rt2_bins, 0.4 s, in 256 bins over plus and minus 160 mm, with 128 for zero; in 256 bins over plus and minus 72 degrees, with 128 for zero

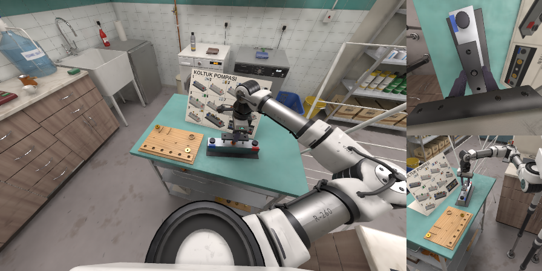R 664 -138 992, 0 0 -100, 100 -5 0, 36. Camera 248 2 1462, 66 1 -75, 2 -100 0

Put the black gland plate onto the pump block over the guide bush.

0 128 126 125 128 128 128 255
